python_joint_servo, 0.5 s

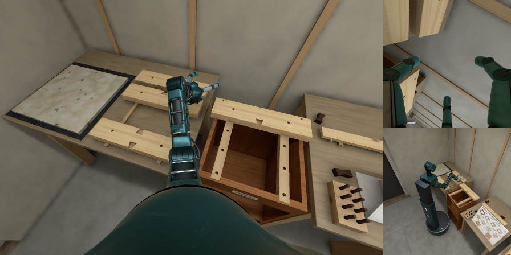R joints -3 39 82 -22 -94 36, 719 -104 175, 74 -61 -28, 21 -19 96, 124, tips 0 -71 153, 61 35 153, -61 35 153. Torso joints 633. Base. Camera 102 -4 698, 58 -3 -82, -6 -100 0
arm.servo_j([-0.050, 0.678, 1.429, -0.381, -1.642, 0.630])
arm.gripper.move(0.124)
arm.move_thumb(0.000, -0.071, 0.153)
arm.move_index(0.061, 0.035, 0.153)
arm.move_middle(-0.061, 0.035, 0.153)
torso.move(0.633)
base.move(0.000, 0.000, 0.000)

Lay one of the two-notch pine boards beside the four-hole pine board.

arm.servo_j([-0.140, 0.553, 1.645, -0.488, -1.746, -0.065])
